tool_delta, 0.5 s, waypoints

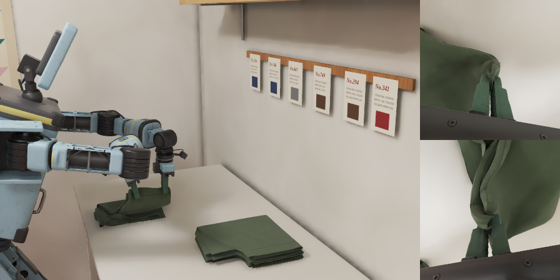R -306 697 1782, 18 96 20, -35 -13 93, 7. L -201 697 1826, -7 100 1, 36 4 -93, 5. Base. Camera 1589, -1 26 96, 100 3 0

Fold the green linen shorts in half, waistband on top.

R512462545482499502499 L503533549509501499495 B500500500
